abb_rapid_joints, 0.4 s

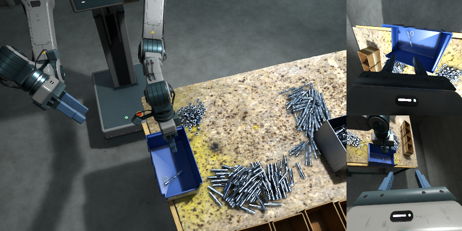R joints 63 4 86 43 -104 104, 760 -142 1306, 52 62 -59, 77 -4 64, 60. L joints 54 -16 67 -19 -98 96, 804 95 1064, 42 8 -91, -91 0 -42, 49. Torso joints 800. Camera 1210 -16 1999, -48 14 -87, 27 96 0
T_ROB_R: MoveAbsJ [63.1,3.7,86.1,43.0,-103.9,103.8], vmax, fine, tool0;
T_ROB_R: g_MoveTo 60.1;
T_ROB_L: MoveAbsJ [53.7,-16.4,67.5,-19.0,-97.5,95.8], vmax, fine, tool0;
T_ROB_L: g_MoveTo 49.3;
Set_torso [800.0];

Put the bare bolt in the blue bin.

T_ROB_L: MoveAbsJ [54.7,-17.3,70.5,-20.3,-102.0,95.0], vmax, fine, tool0;
T_ROB_L: g_MoveTo 69.5;
